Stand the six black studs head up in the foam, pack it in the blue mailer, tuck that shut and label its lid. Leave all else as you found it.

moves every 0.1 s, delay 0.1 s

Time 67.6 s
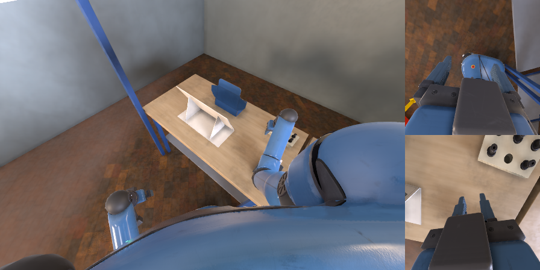C556 R602681367508597524595500470034e563648287 L422686278491597523594500535094e454648192 E483556

R459495465 L500499499
R458497465
R457498465
R457498465
R457499465
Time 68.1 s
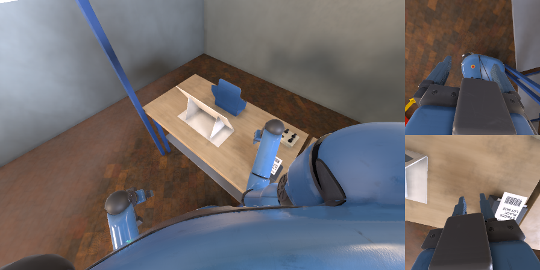C556 R578678348508597524595500470034e550654268 L422686278491597523594500535094e454648192 E483556

R457501465
R458503466
R458506466
R458509465
R458510466
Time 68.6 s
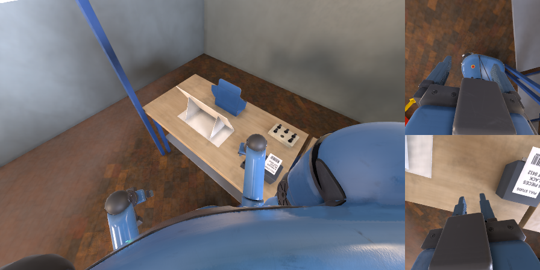C556 R555680329508597524595500470034e544654245 L422686278491597523594500535094e454648192 E483556

R458512466
R458513466
R463511469
R478507482
hold
